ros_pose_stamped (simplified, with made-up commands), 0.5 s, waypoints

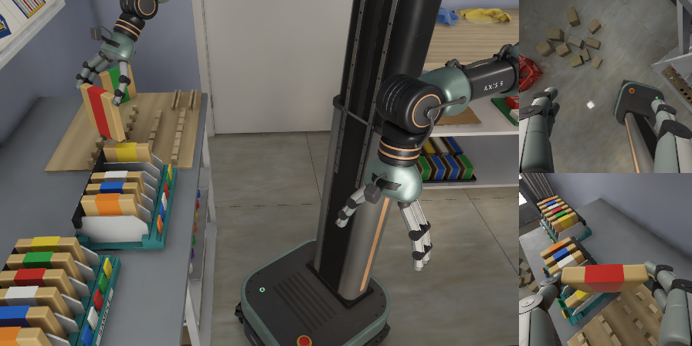R 448 -375 264, 67 27 -69, 36 -93 -1, 108, tips 0 -64 146, 12 61 147, -12 61 147. L 204 308 222, 16 16 -97, 21 -97 -12, 126, tips 0 75 145, 12 -74 147, -12 -74 147. Base. Camera 621 559 741, -43 -63 -65, -82 57 0
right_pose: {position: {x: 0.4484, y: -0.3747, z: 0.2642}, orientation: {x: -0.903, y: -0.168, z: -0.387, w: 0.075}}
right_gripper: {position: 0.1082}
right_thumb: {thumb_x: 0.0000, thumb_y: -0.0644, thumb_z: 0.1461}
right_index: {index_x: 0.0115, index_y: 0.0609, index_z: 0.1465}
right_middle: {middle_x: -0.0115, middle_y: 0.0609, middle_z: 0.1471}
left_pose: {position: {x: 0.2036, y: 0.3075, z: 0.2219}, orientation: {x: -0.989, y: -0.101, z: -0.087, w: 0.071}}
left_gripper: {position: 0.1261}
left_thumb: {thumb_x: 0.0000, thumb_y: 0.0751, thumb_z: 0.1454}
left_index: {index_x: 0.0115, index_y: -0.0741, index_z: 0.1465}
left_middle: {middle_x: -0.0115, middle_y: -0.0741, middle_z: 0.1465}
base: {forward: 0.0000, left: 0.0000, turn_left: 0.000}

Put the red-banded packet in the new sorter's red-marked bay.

right_pose: {position: {x: 0.4700, y: -0.2694, z: 0.2398}, orientation: {x: -0.819, y: -0.427, z: -0.340, w: 0.179}}
right_gripper: {position: 0.0932}
right_thumb: {thumb_x: 0.0000, thumb_y: -0.0535, thumb_z: 0.1480}
right_index: {index_x: 0.0115, index_y: 0.0507, index_z: 0.1477}
right_middle: {middle_x: -0.0115, middle_y: 0.0525, middle_z: 0.1483}
left_pose: {position: {x: 0.2035, y: 0.3076, z: 0.2219}, orientation: {x: -0.989, y: -0.101, z: -0.087, w: 0.071}}
